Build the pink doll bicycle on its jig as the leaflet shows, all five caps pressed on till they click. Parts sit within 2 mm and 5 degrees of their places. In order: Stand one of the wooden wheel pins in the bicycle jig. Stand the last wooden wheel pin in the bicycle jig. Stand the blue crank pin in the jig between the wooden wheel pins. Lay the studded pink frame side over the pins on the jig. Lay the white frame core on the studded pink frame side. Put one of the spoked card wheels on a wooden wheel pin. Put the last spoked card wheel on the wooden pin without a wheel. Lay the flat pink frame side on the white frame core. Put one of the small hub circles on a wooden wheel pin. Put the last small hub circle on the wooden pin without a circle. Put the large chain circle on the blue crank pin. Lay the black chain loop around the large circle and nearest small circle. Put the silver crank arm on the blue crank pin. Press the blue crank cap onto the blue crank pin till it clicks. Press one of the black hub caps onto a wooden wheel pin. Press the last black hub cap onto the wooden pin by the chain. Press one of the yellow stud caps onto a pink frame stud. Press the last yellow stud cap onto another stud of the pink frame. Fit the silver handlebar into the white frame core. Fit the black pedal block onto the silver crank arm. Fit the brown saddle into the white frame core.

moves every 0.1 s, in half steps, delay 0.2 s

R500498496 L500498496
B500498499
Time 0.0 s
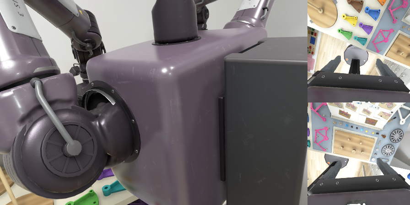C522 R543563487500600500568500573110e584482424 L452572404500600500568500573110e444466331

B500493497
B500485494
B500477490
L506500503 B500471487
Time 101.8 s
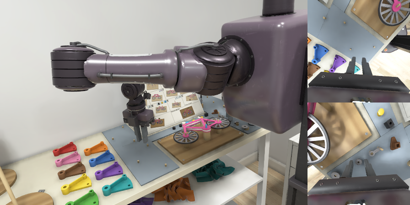C522 R579638509500600500503500600034e642530509 L474614438500600500585500448019e454522371

hold
R502500498500500500466
hold
hold
hold
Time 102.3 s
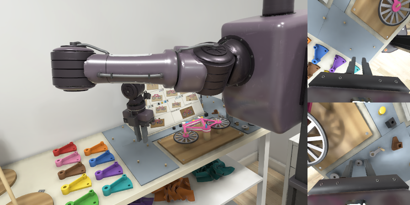C522 R579639509500600500503500600034e642531509 L474614438500600500585500448019e454522371

hold
hold
hold
hold
R500494500
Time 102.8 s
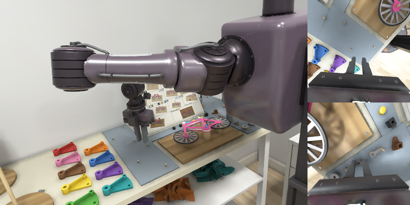C522 R579639509500600500503500600020e642531509 L474614438500600500585500448019e454522371

R500484500
R502476498
R502472498
R502478498
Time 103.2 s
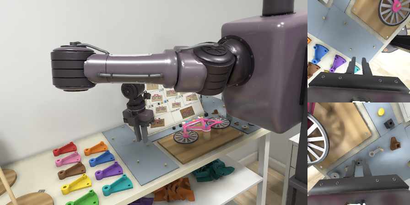C522 R579636509500600500503500600020e643529509 L474614438500600500585500448019e454522371

R502490500
hold
hold
hold
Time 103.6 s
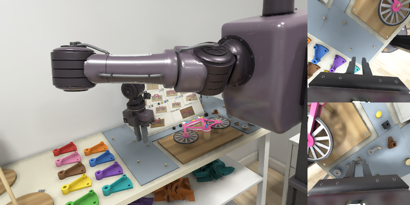C522 R579634509500600500503500600020e644528509 L474614438500600500585500448019e454522371

R493474491
R482448482
R460440466e468470506
R438448449e441472511
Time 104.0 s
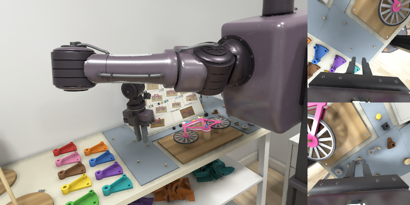C522 R577628507500600500503500600020e643526508 L474614438500600500585500448019e454522371

R423458440e419480511
R418468435e406484507
R418474433
R418480433e401482493
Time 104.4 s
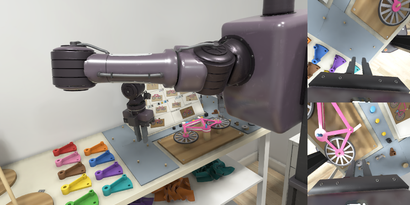C522 R561619495501600500503500600020e627521510 L474614438500600500585500448019e454522371

R420486433e397476484
R418492433e399486477
R416498431e398506471
R418504433e404512467
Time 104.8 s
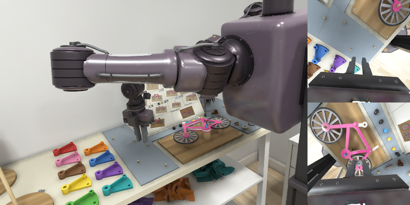C522 R542616480501600500503500600020e604517507 L474614438500600500585500448019e454522371

R420508435e409512460
R422510438
R438514449
R457516463
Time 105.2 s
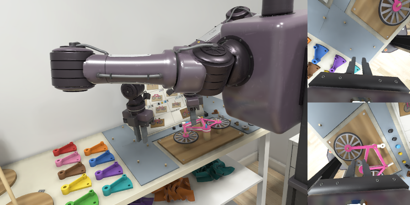C522 R523618466501600500503500600020e583520498 L474614438500600500585500448019e454522371

R480516482
R497514494 L504498500
R504508500
R504504500
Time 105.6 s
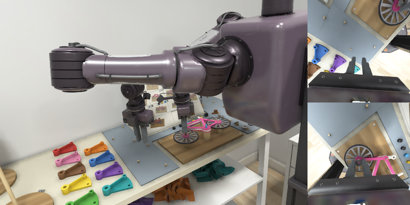C522 R517621460501600500503500600020e577524494 L474614438500600500585500448019e454522371

hold
hold
hold
hold
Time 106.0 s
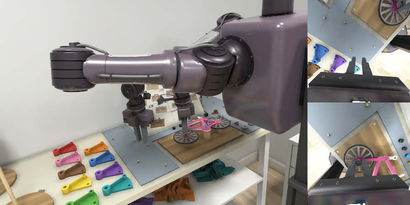C522 R517622460500600500503500600020e576524494 L474614438500600500585500448019e454522371

hold
hold
hold
R504498502
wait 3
R502500498
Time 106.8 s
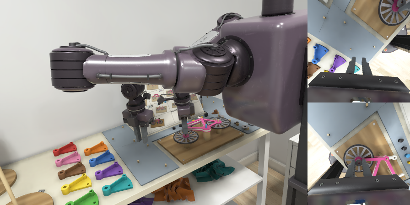C522 R517622461500600500503500600020e577524494 L474614438500600500585500448019e454522371

R502502498
R504504498
R504508500
R504510500
R504510500
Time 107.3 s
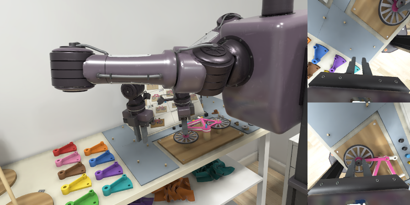C522 R517623460500600500503500600020e576525494 L474614438500600500585500448019e454522371

R504510500
R504510500
hold
hold
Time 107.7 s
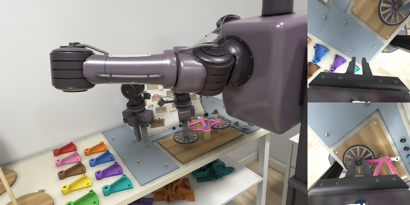C522 R518625461500600500503500600020e576526494 L474614438500600500585500448019e454522371

hold
R502500500500500500511
hold
hold
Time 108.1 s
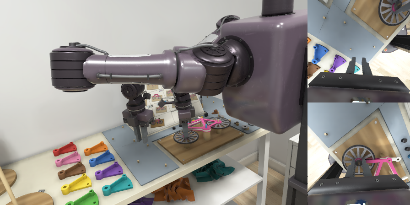C522 R518626461500600500503500600020e576526494 L474614438500600500585500448019e454522371

hold
hold
hold
R504494500
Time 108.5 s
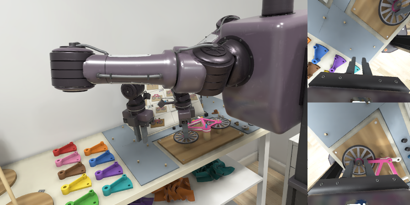C522 R518626461501600500503500600031e576526494 L474614438500600500585500448019e454522371

R504484500
R508472503500494502503
R528456513500476500500e526462513
R551452526500460500500e547454525
R573468542500452500500e566462535
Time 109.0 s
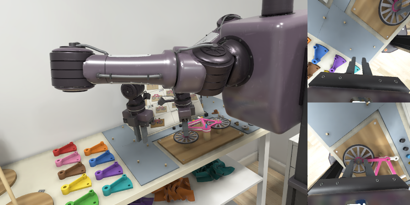C522 R519622461500600500498500600031e579522496 L474614438501600500585500448019e454522371

R588486550500446500500e581468537
R593494552500444500500e584474533
R592498550500444500500e588478528
R590498550500444500500e591480522
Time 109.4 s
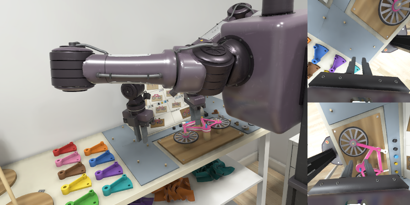C522 R535616471500600500461500592034e597514504 L474614438500600500585500448019e454522371

R593498552500442498500e592482516
R593500552500442498500e596484509
R591500552500444500500e595488501
R591500552500444500500
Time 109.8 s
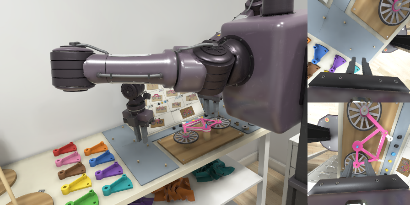C522 R555615483500600500425500566034e618510507 L474614438501600500585500448019e454522371

R591504552500442500500e606516496
R590514550500442500500e610546493
R579534541500444500500e586558492
R552562528502446500500e550570500
